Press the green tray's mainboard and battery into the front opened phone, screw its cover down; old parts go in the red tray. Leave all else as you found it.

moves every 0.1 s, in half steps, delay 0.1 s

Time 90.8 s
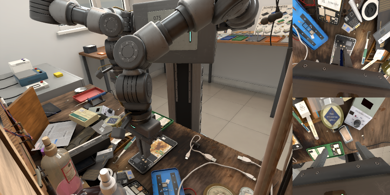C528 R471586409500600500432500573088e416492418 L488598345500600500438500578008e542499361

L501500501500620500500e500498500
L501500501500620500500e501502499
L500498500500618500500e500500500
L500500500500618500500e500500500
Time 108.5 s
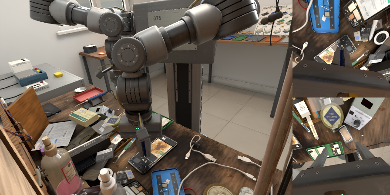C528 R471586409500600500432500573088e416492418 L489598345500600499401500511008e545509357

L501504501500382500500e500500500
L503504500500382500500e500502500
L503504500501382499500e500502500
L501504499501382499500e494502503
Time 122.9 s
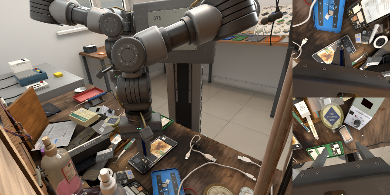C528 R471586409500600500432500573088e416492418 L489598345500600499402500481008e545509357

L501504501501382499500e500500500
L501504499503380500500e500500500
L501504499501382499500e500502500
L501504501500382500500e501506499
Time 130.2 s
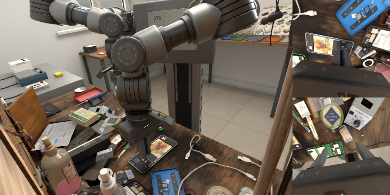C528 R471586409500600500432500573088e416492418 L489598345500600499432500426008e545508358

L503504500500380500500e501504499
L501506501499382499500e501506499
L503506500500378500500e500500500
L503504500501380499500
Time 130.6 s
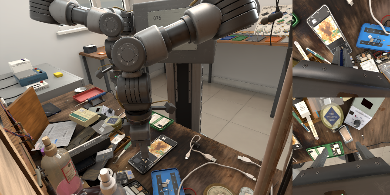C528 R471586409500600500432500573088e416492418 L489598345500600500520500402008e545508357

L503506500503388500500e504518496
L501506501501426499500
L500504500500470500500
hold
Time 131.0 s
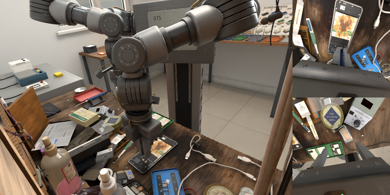C528 R471586409500600500432500573088e416492418 L489598345500600500573500432008e545510357

hold
L500500500
L500496500500508500500e496482504
L500496500500548500500e497468506
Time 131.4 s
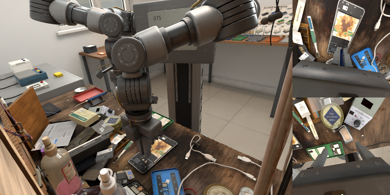C528 R471586409500600500432500573088e416492418 L489598345500600500575500433008e545510357

L500496500500590500500
L500498500500612500500
L500500500500616500500
L500500500500620500500
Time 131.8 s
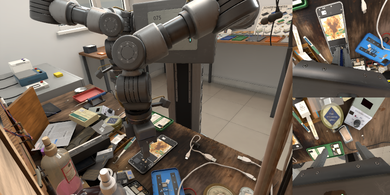C528 R471586409500600500432500573088e416492418 L489597345500600500521500402008e544504359

L500500500500618500500
L500498500500618500500
L501498501500616500500e495488506
L501500501500618500500
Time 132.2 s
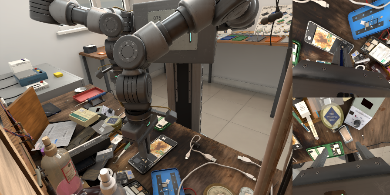C528 R471586409500600500432500573088e416492418 L489597345501600500441500419008e543500361

L500500500500620500500e500500500
L500500500500618500500e501502499
L500500500500616500500e501502499
L500500500500620500500e500500500
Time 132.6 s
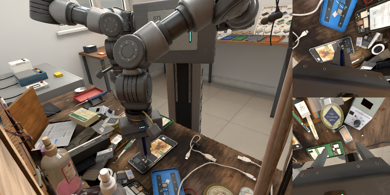C528 R471586409500600500432500573088e416492418 L489598345500600500400500490008e542499361

L500498500500618500500e503496500
L500500500500618500500e503496500
L500500500500618500500e501502499
L500500500500618500500e501502499
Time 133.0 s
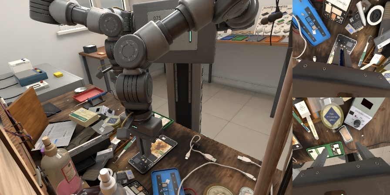C528 R471586409500600500432500573088e416492418 L489597345500600499434501575008e542498361

L500500500500618500500e504498498
L501500501500620500500e503496500
L501500501500618500500e501500499
L500498500500620500500e501500499
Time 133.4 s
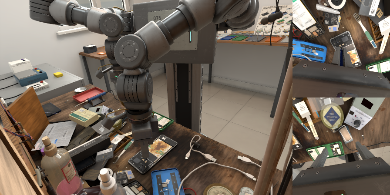C528 R471586409500600500432500573088e416492418 L489598345500600499502501600008e543498361

L499498499500620500500e500500500
L500500500500618500500e500500500
L500500500500612500500e501502499
L500502500500572500500
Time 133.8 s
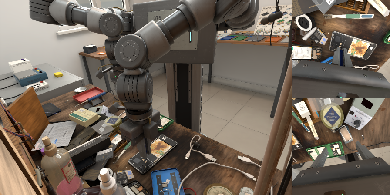C528 R471586409500600500432500573088e416492418 L489597345499600500582501558008e543498361

L500506500500528500500
hold
L501502501
hold
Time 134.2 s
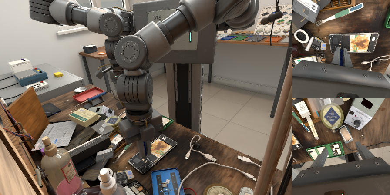C528 R471586409500600500432500573088e416492418 L489598345499600500588501547008e543499361

hold
L500502500501492499500
L500504500501484499500
L500504500500478500500
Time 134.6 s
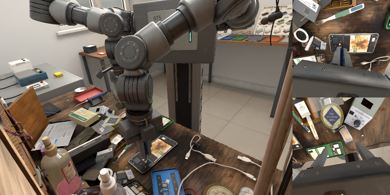C528 R471586409500600500432500573088e416492418 L489598345500600500586500550008e543499361

L500504500500470500500
L500504500500442500500
L500504500500410500500
L500504500500392500500
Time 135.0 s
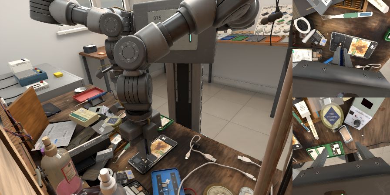C528 R471586409500600500432500573088e416492418 L489598345500600500567500574008e543501360

L500504500500386500500
L500504500500386500500
L500504500500386500500
L500504500499388501500e505520494
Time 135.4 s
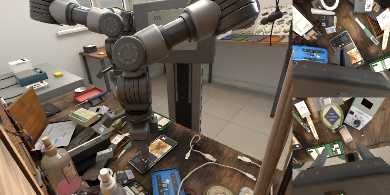C528 R471586409500600500432500573088e416492418 L489598345500600500494500600008e545506358

L500504500499388501500e503512497
L501504499500388500500e500502500
L501504499501388501500e499494501
L500504500500386500500
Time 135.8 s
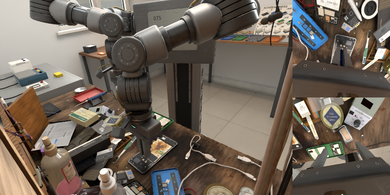C528 R471586409500600500432500573088e416492418 L489598345500600500419500558008e545508357

L500504500500394500500e500500500
L501504499500432500500
hold
L501504499500494500500
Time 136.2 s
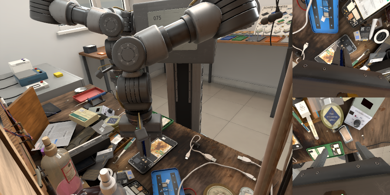C528 R471586409500600500432500573088e416492418 L489598345500600499401500513008e545508357

hold
L500504500500492500500
L500504500500454500500e494500503
L500504500501410499500e494502503
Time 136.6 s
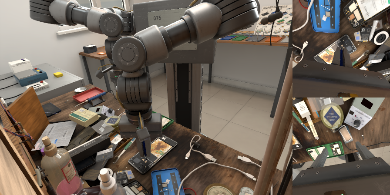C528 R471586409500600500432500573088e416492418 L489598345500600499400500507008e545508357

L501504499500386500500e496504502
L501504499500380500500e500502500
L501504499500380500500e501506499
L501504499500380500500e501506499
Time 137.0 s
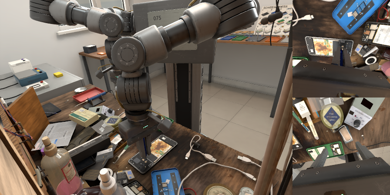C528 R471586409500600500432500573088e416492418 L489598345500600500432500426008e545508358

L501504499500382500500e500500500
L503504500500380500500e500500500
L503504500501380499500e500502500
L503504500501380499500e500502500
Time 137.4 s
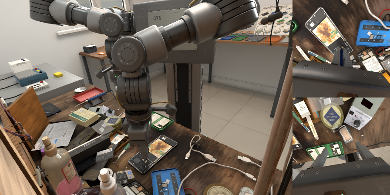C528 R471586409500600500432500573088e416492418 L489598345500600500499500400008e545508357

L503504500501380499500e501506499
L501504501500388500500e501504499
L501504501500426500500
hold
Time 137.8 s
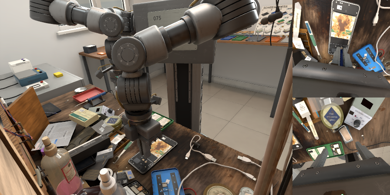C528 R471586409500600500432500573088e416492418 L489598345500600500573500431008e545508357

hold
hold
L501500501
L501498501501506499500
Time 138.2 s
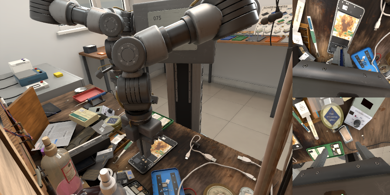C528 R471586409500600500432500573088e416492418 L489598345500600500574500433008e545509357

L500498500500546500500
L500498500500590500500e493474507
L500498500500614500500
L500498500500616500500
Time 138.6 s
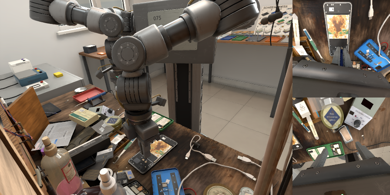C528 R471586409500600500432500573088e416492418 L489598345500600500541500409008e545506358

L500498500500618500500e492468512
L500500500500618500500
L500498500500620500500e495478509
L500500500500618500500e497494503
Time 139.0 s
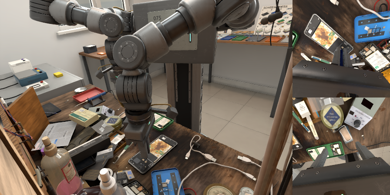C528 R471586409500600500432500573088e416492418 L489598345501600500459500409008e543500360

L500500500500618500500
L500500500500618500500e500500500
L500498500500618500500e501502499
L500500500500618500500e501502499
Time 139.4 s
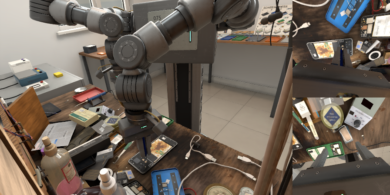C528 R471586409500600500432500573088e416492418 L489598345500600500405500470008e542498361

L500500500500618500500e501502499
L501500501500620500500
L503500500500618500500e504498498
L500498500500618500500e503504497
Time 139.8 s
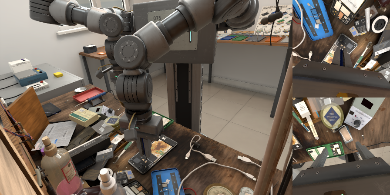C528 R471586409500600500432500573088e416492418 L489598345500600499420501560008e542498361

L500500500500618500500
L500500500500618500500e499496501
L500500500500620500500e501502499
L500498500500618500500e503504497
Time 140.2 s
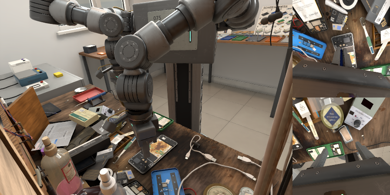C528 R471586409500600500432500573088e416492418 L489598345500600499481501598008e542498361

L500500500500618500500e501502499
L500500500500620500500e500500500
L500500500500618500500e500500500
L500500500500612500500
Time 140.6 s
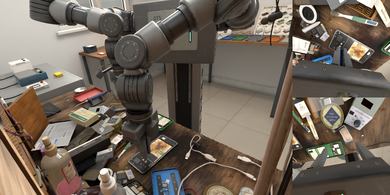C528 R471586409500600500432500573088e416492418 L489598345500600500569501572008e543498361

L501502501500570500500
L501504501500530500500
L500504500
hold
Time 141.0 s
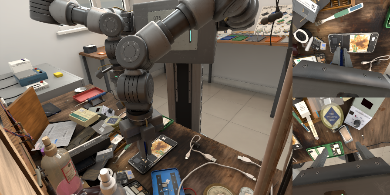C528 R471586409500600500432500573088e416492418 L489598345499600500588501547008e542497361

hold
hold
hold
hold
L500500500
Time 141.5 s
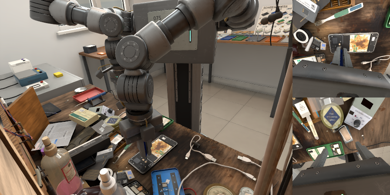C528 R471586409500600500432500573088e416492418 L489598345500600500588500547008e542497361

L500498500
hold
L499498499
L500500500
L500504500
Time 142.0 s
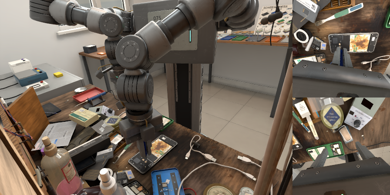C528 R471586409500600500432500573088e416492418 L489598345499600500588501547008e542497361

hold
hold
L500502500500492500500
L500504500500484500500
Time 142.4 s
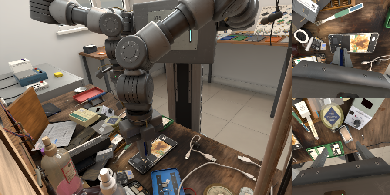C528 R471586409500600500432500573088e416492418 L489598345499600500588501547008e542497361

L500504500500478500500
L500504500500470500500
L500504500500442500500
L500504500500410500500
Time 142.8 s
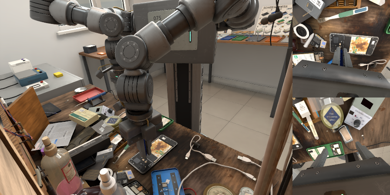C528 R471586409500600500432500573088e416492418 L489598345500600500577501563008e543499361

L500504500501392501500
L500504500501388501500
L500504500500388500500
L500504500500388500500
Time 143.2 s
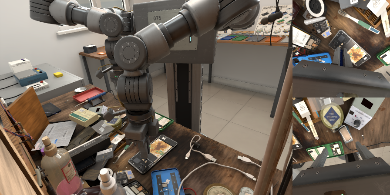C528 R471586409500600500432500573088e416492418 L489598345499600500524500597008e545503359

L500504500500388500500
L500504500500386500500e500520497
L500504500500388500500e497510500
L500504500500388500500e500502500
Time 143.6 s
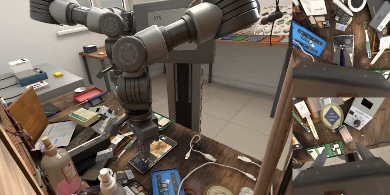C528 R471586409500600500432500573088e416492418 L489598345500600499447500585008e545508357

L500504500500388500500e499496501
L500504500500396500500
L501504501500432500500
hold
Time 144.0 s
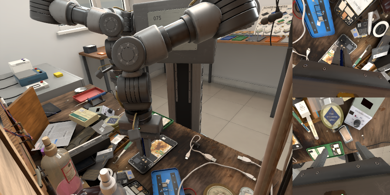C528 R471586409500600500432500573088e416492418 L489598345500600499403500524008e545508357

hold
hold
hold
L500504500501452499500e499496501
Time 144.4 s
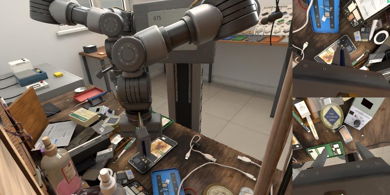C528 R471586409500600500432500573088e416492418 L489598345500600499401500512008e545509357

L500504500501406499500e497492503
L500504500500384500500e500500500
L500504500500380500500e500502500
L501504499500380500500e500500500
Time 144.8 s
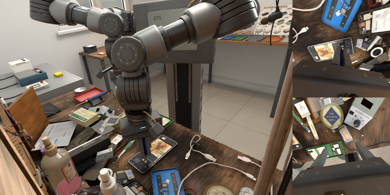C528 R471586409500600500432500573088e416492418 L489598345500600499408500461008e545508358

L501504499500382500500e500500500
L500504500500382500500e500500500
L501504501501380499500e500500500
L501504501503380500500e501506499
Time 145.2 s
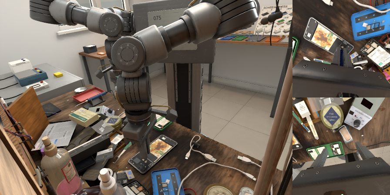C528 R471586409500600500432500573088e416492418 L489598345500600500468500405008e545508358

L501504501500382500500e501506499
L500504500500380500500e500502500
L500504500500390500500
L500504500501428501500e503510497
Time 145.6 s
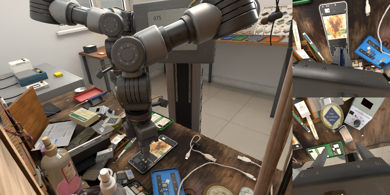C528 R471586409500600500432500573088e416492418 L489598345500600500550500413008e545508358

L500504500501470501500
hold
hold
hold
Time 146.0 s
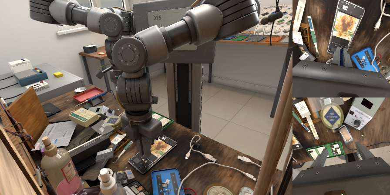C528 R471586409500600500432500573088e416492418 L489598345500600500575501433008e546509357

L500500500
L500498500500508500500
L500498500500546500500
L501498501500588500500
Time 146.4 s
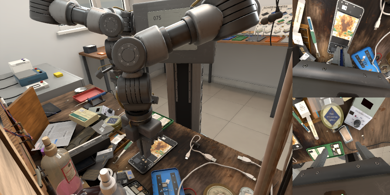C528 R471586409500600500432500573088e416492418 L489598345500600501571501430008e546509357

L501498501499612499500e491468510
L500498500499618499500
L500498500500618500500
L500500500500620500500e492470512
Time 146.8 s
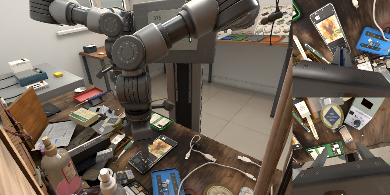C528 R471586409500600500432500573088e416492418 L489598345501600500501500400008e544504359

L501500499500618500500
L500500500500620500500e492484509
L499498501500618500500e499496501
L500500500500618500500e501502499
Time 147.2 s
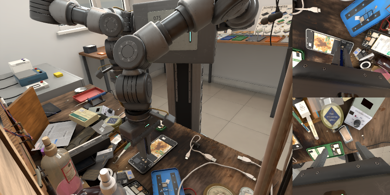C528 R471586409500600500432500573088e416492418 L489598345501600500425500433008e542499361

L503500500500620500500e501500499
L501500501500620500500e503496500
L500498500500618500500e500498500
L500500500500618500500e501502499
